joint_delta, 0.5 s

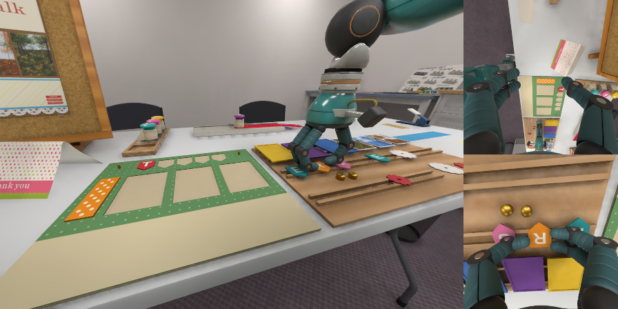R joints 106 87 -92 125 88 -68 -28, 417 -270 773, -1 1 -100, -1 100 1, 28, tips 0 -24 129, 12 21 130, -12 21 130. L joints 154 97 -99 118 -60 100 52, 399 294 1045, 1 0 -100, 100 0 1, 67, tips 0 43 146, 12 -41 146, -12 -41 146. Torso joints 373. Base. Head -14 24. Camera 183 -23 930, 89 -23 -41, -25 -97 0

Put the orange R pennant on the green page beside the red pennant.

R519506516505525476498496t500503499i500499500m500498500 L500500500500500500500501t500500500i500500500m500500500
